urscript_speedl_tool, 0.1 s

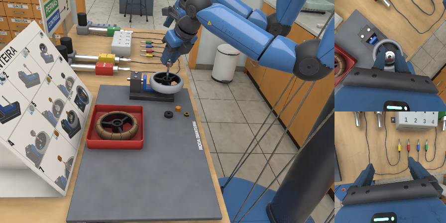R 44 369 1090, -42 89 18, -19 -28 94, 94. L 41 374 824, -28 89 37, 80 0 59, 28. Camera 532, 6 59 81, 100 -10 0

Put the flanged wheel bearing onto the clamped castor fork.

speedl(in_tool([0.000, 0.000, 0.000, 0.00, 0.00, 0.00]), a=5) # right
rq_move(0) # right
speedl(in_tool([-0.015, -0.001, 0.028, 0.00, 0.00, 0.00]), a=5) # left
rq_move(255) # left
